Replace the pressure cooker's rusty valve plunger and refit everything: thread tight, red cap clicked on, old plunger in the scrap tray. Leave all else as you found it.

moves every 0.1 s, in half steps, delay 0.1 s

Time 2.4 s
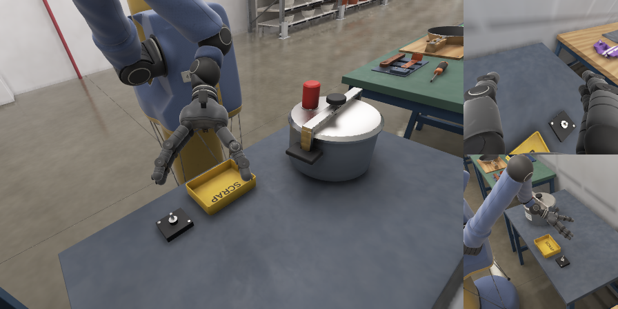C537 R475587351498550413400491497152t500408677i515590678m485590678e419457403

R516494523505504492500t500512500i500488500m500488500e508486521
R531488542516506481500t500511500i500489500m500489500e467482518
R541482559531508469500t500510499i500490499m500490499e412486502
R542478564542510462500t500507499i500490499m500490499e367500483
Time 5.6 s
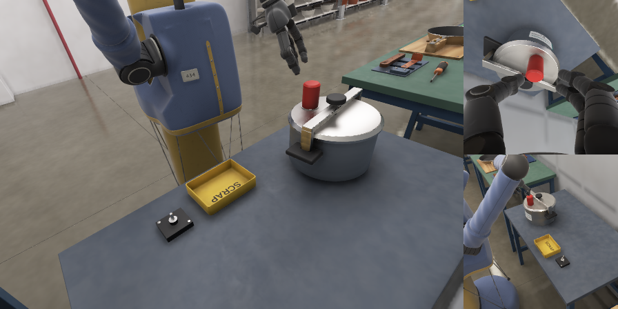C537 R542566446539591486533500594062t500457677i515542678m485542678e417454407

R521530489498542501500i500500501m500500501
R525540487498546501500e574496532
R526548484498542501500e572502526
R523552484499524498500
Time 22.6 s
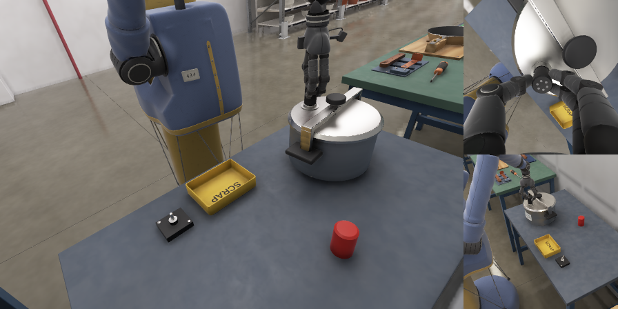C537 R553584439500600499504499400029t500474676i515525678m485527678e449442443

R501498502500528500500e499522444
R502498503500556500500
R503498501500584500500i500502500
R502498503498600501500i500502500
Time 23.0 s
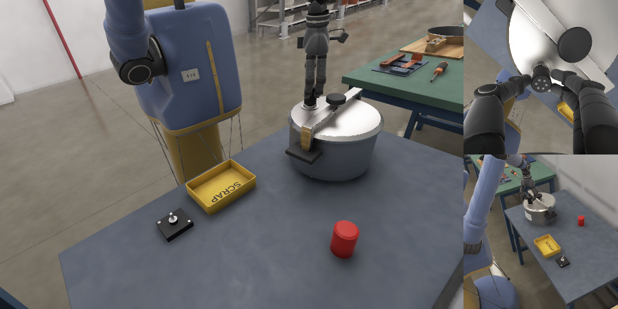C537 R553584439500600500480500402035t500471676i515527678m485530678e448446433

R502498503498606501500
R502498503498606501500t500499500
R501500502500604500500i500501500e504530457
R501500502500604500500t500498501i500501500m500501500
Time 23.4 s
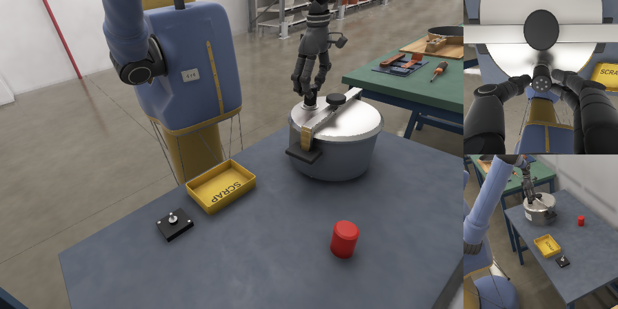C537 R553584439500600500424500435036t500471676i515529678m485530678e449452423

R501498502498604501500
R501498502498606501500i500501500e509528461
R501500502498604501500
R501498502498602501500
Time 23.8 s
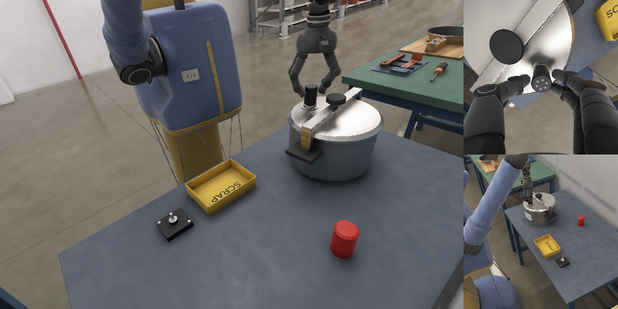C537 R553584439500600500401500516039t500469677i515530678m485530678e449458414

R499498503500602500500e507532465
R499498503500602500500
R499500503498600501500
R499500503498600501500e509528473
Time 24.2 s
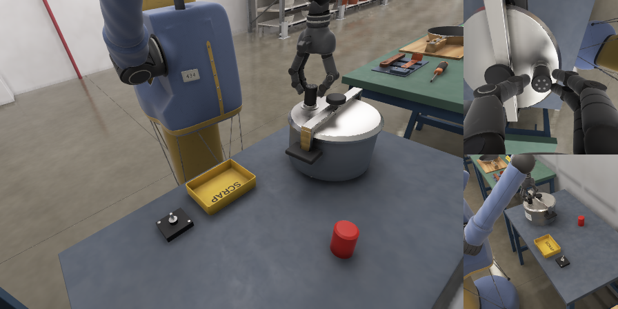C537 R553584438500600500439500579039t500468677i515530678m485531678e450464407

R499498503498596501500
R499498503500590500500e503512489
R499498503500588500500
R499498503498596501500e506520482
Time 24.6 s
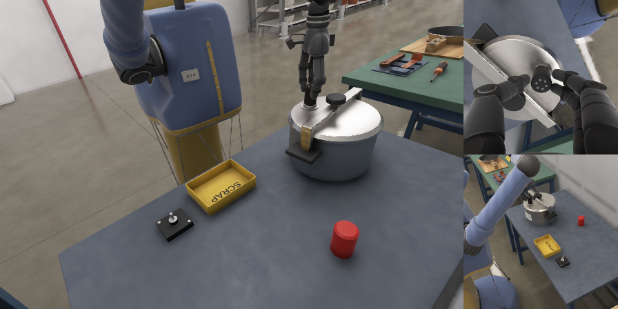C537 R553584438500600500505500600039t500468677i515530678m485531678e451469402

R499500503498600501500
R500500504500600500500e509530476
R500498504500600500500
R500498504500598500500
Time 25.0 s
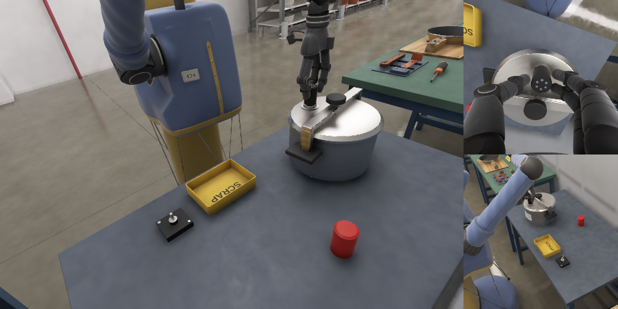C537 R552584438500600500563500578039t500468677i515530678m485531678e452473398

R500498504498598501500e510524482
R500498504498584501500e504498502
R500498504498564501500e497482514
R500498504500538500500
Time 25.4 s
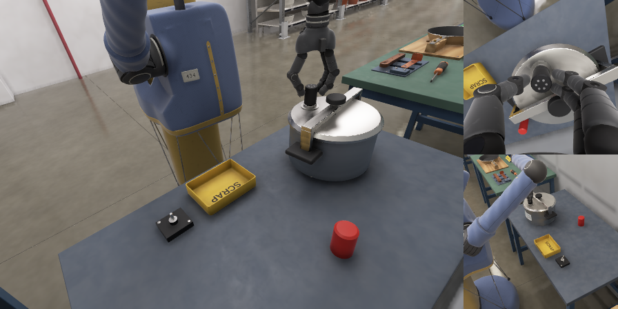C537 R552584438500600500599500511039t500468677i515530678m485531678e453477395

hold
hold
hold
Rt500503500i500498500m500498500
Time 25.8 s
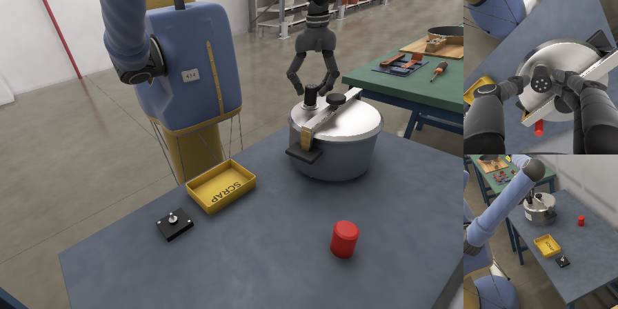C537 R552584439500600500600500494039t500468677i515530678m485531678e453476396

Rt500505500i500490500m500489500
Rt500505500i500490500
Rt500505500i500495500m500495500
Rt500504499i500498499m500497499
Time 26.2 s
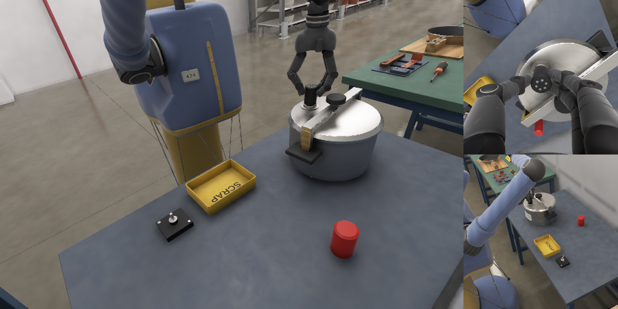C537 R552584439500600500600500494030t500472677i515524678m485524678e453476396

Rt500519493i500488495m500486495
Rt500532486i500477491m500476490
Rt500537481i500472488m500470487
hold
R502496503500488500500t500536482i500472489
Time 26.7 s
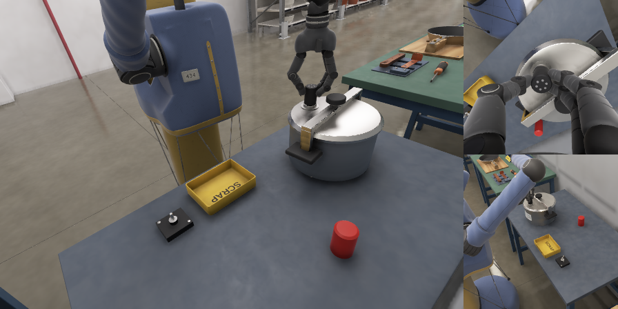C537 R552584439500600500600500495025t500475676i515522677m485523678e453476396

R502496503500470500500
R501496502500442500500e495482515
R501496502500416500500
R501496502500404500500e494472525
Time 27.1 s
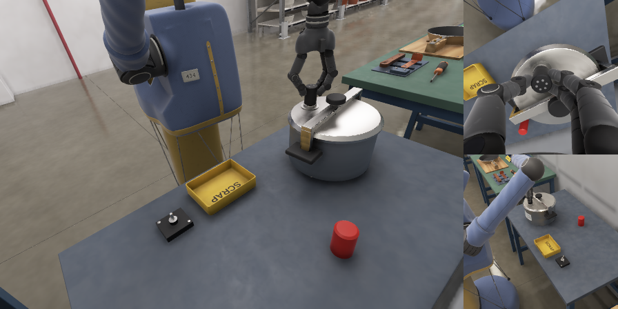C537 R552584439500600500597500524025t500475676i515522677m485523678e452474397

R501496502500398500500
R502496503500400500500
R504496502500398500500e496472528
R504496502500398500500
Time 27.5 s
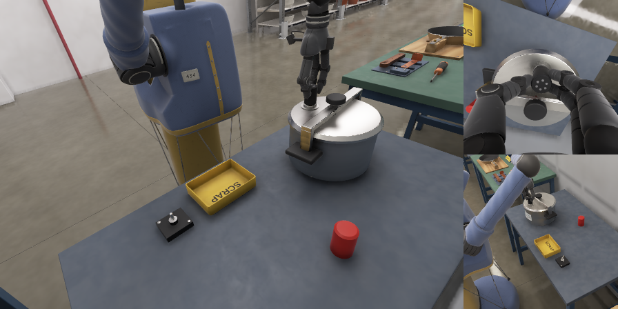C537 R552584438500600500563500578025t500475676i515522677m485523678e451469402

R502496503500400500500
R502496503500400500500e497472533
R502496503499400498500
R502496503499398498500e496470535
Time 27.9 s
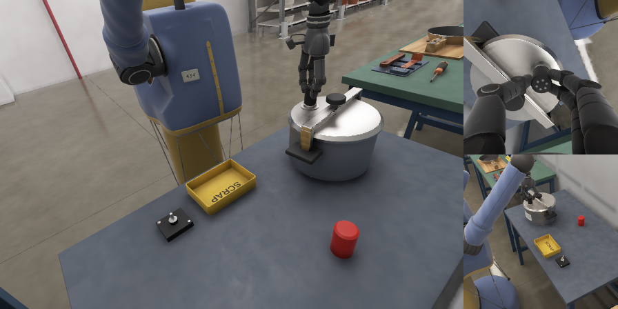C537 R553584438500600500485500599025t500475676i515522678m485523678e450462409

R502496503500398500500
R502496503500398500500e498474539
R502496503500396500500
R502496503500394500500e499474540
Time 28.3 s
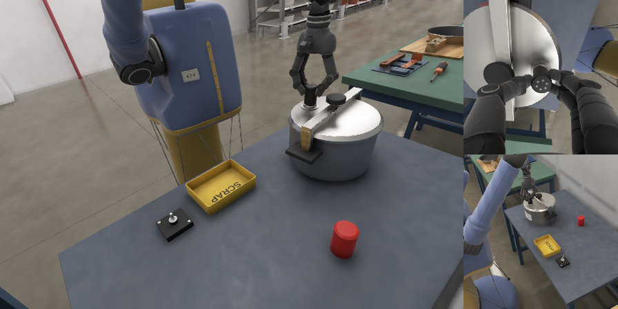C537 R553584438500600500421500562025t500475676i515522678m485523678e449456417

R502496503500394500500
R500496504502396499500e498474539
R500496504502394499500
R500496504499396498500
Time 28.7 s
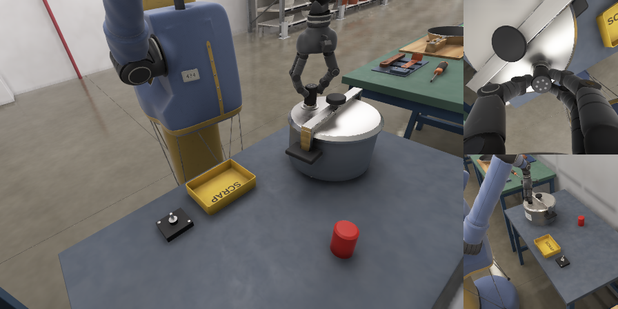C537 R553584439499600500401499488025t500475676i515522678m485523678e449450426

R500496504499396498500e499478545
R500496504502396499500
R499496503503396501500e505482546
R499496503500394500500
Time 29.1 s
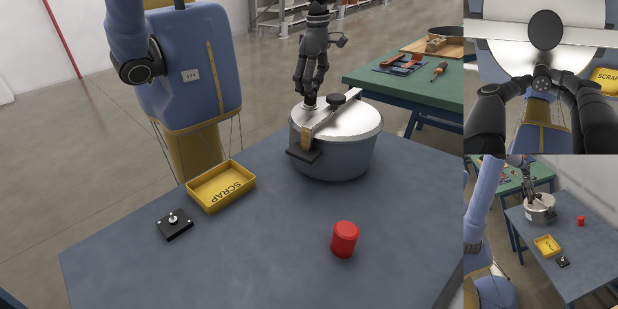C537 R553584439500600500437500423025t500475676i515522678m485523678e449445436

R499496503500402500500
R499496503500422500500e501502497
R499496503502446499500e496512467
R501496502502472499500
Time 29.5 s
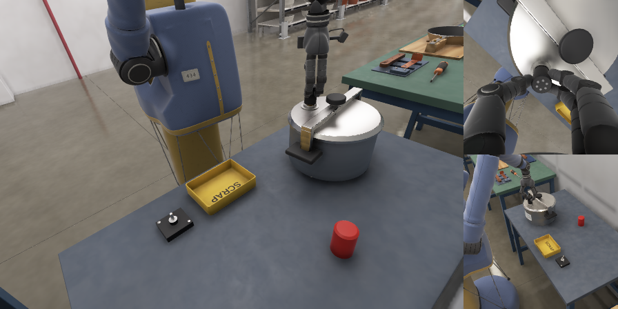C537 R553584439500600499496499400025t500475676i515522678m485523678e449442444

hold
hold
Rt500532485i500474489m500473489e502508480
Rt500515495i500488496m500487496e501512471
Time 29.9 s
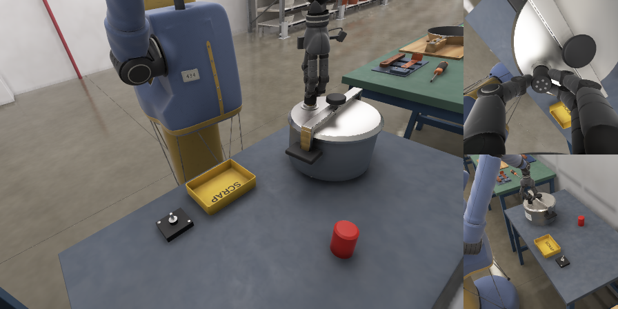C537 R553584439500600499504499400025t500475676i515522678m485523678e449443441

R501496502500502500500t500499500i500500501m500500501e500514469
R499496503500506500500t500498500i500502500m500502500e500512474
R500496504500518500500t500498500i500503500m500503500e501512476
R502498503500534500500t500498499i500504499m500504499
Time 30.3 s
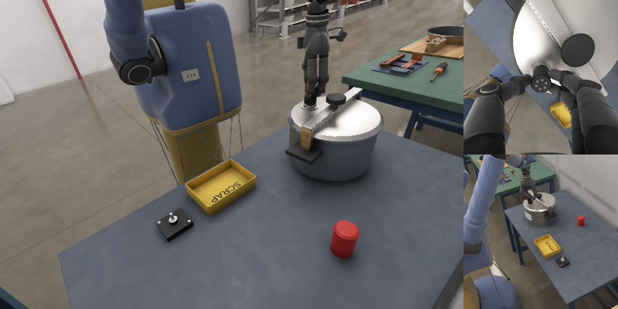C537 R553584439500600500500500400030t500472677i515524678m485525679e448445436

R501498502500562500500t500496500i500506500m500505500
R501498502500588500500t500495500i500506500m500504500
R501498502500602500500t500498500i500504500e506526456
R502500503498606501500i500501500
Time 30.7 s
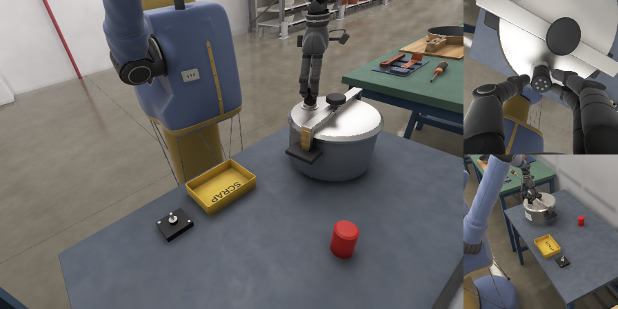C537 R553584439501600500460500408038t500468676i515529678m485529678e448448429

R502500503498606501500t500501500
R502498503500606500500e506530456
R501498502500606500500
R499498503500604500500
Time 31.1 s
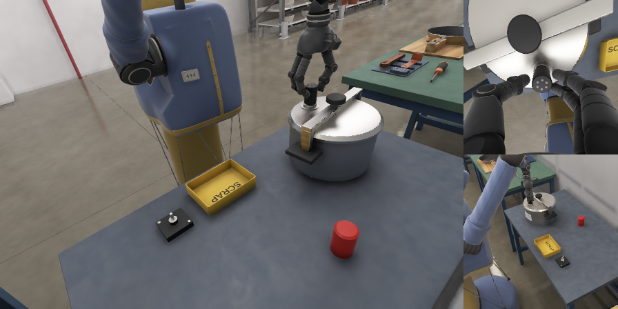C537 R553584439500600500404500473040t500468676i515530678m485530678e448454420

R501498502500602500500e507530463
R500498500498602501500
R499500503498600501500
R499500503500600500500e509530469
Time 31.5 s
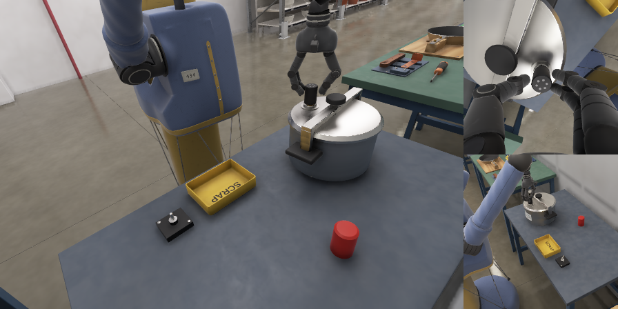C537 R553584438500600499411500546040t500468676i515530678m485531678e449460411

R501500502500600500500
R501498502500600500500
R499498503500598500500e509530473
R499498503498594501500e506516487
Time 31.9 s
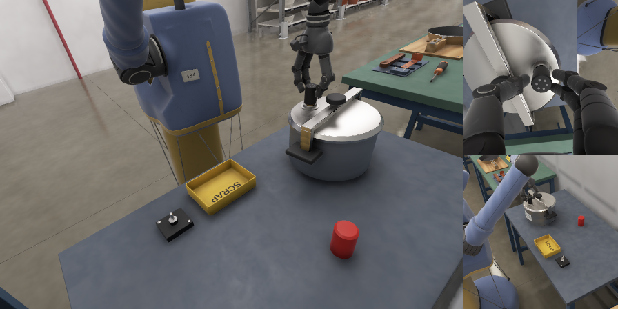C537 R553584438501600500466500594040t500468676i515530678m485531678e450467404

R499498503498590501500e506510491
R500498504500592500500
R499498503500596500500e507526477
R498500501501600502500
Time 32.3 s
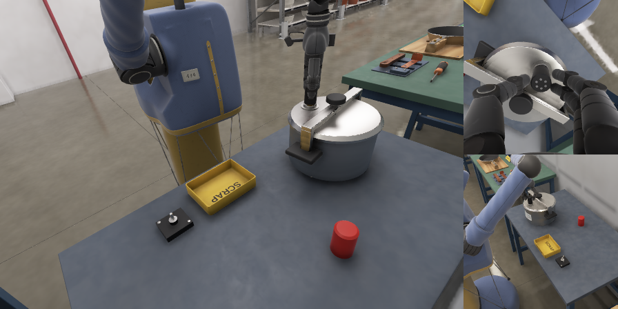C537 R553583438501600500533500594040t500468676i515530678m485531678e451470401

R499498506500600500500e508526479
R499500506500600500500
R500498504498600501500
R500500504498598501500e509524485
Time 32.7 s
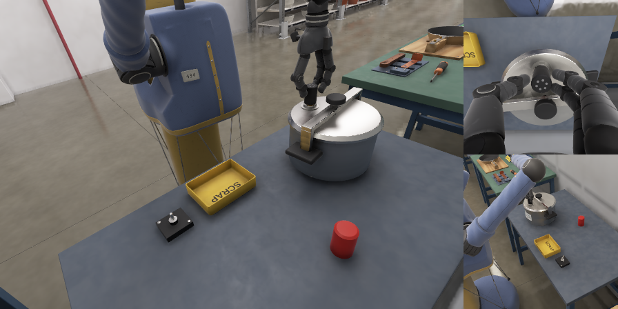C537 R552584439500600500588500548040t500468676i515530678m485531678e452475396

R500498504500584500500e500496504
R500498504500564500500e492472521
R500496504500534500500
Re497492507
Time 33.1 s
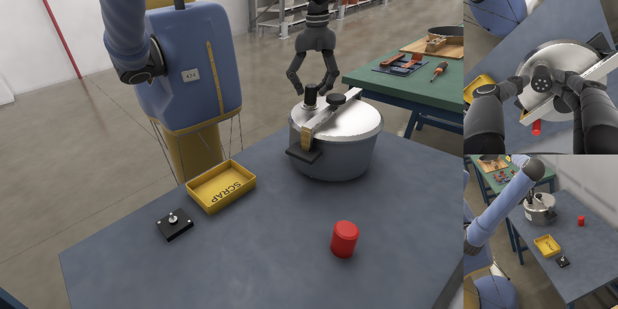C537 R552584439500600500600500495040t500468676i515530678m485531678e452475397

R502498499500502500500
R501498502
hold
hold
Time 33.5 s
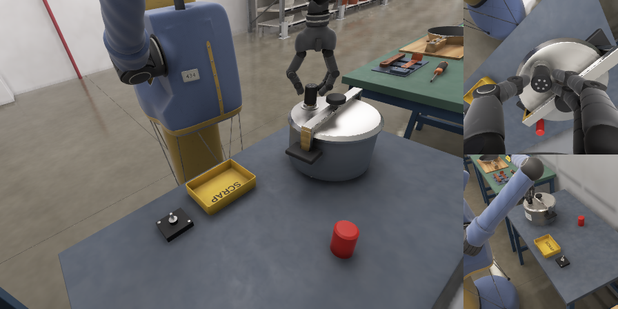C537 R552584439500600500600500493040t500468676i515530678m485531678e452473398

hold
Rt500507500i500493500m500492500
Rt500502500i500498500m500497500
Rt500513496i500490497m500489497
Rt500525490i500481494m500480493
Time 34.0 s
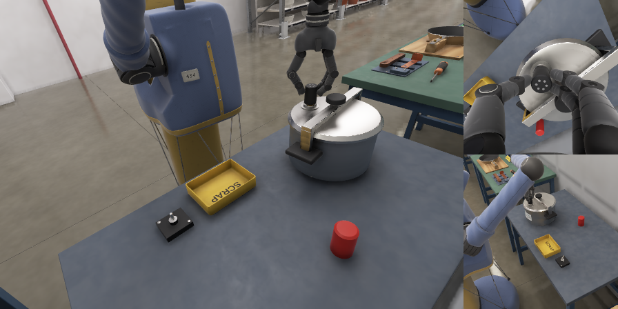C537 R552584439500600500600500493032t500471676i515527678m485526678e452474398

Rt500536483i500473489m500472488
Rt500534484i500476491
R501496502500492500500t500531486i500478492m500475490
R501496502500478500500t500534483i500475490m500472489
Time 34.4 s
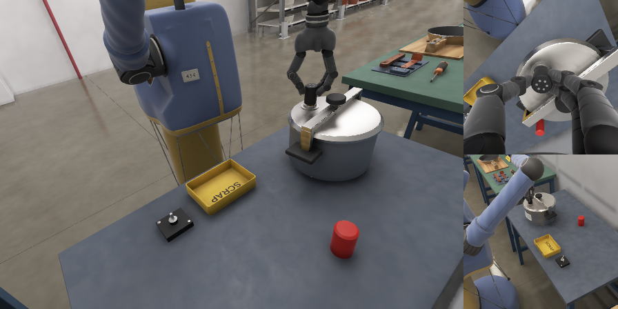C537 R552584439500600500600500493026t500475675i515523676m485524677e452474398

R501496502500454500500
R501496502500426500500e497480518
R501496502500408500500
R504496502500400500500e495472526
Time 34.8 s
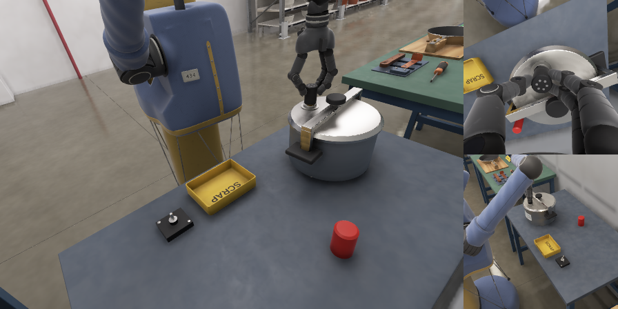C537 R552584439500600500594500534026t500475675i515523676m485524677e451471400

R503496501500400500500
R502496503500400500500e495472529
R502496503500398500500
R502496503500400500500e496472531
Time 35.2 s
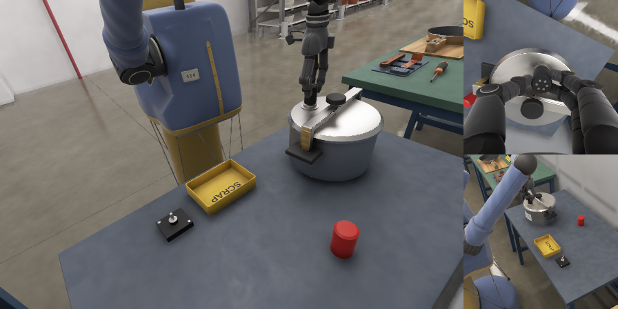C537 R552584438500600500546500589026t500475675i515523676m485523677e450465405

R502496503500400500500
R502496503500400500500e498472534
R502496503500400500500
R502496503500398500500e497474537
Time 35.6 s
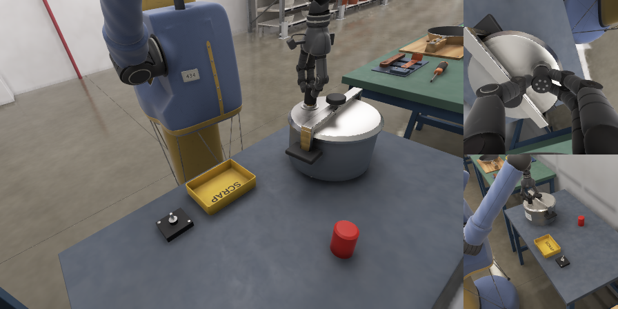C537 R553584438500600500474500597026t500475675i515523676m485524677e449459412

R502496503500398500500
R500496504500396500500e498474539
R500496504500396500500
R500496504502394499500e499474540
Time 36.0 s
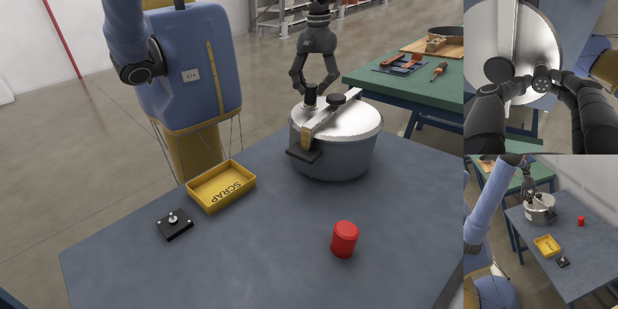C537 R553584438500600500415500552026t500475675i515523677m485524677e449454421

R500496504502394499500
R500496504500394500500
R500496504500396500500e503478547
R500496504500396500500
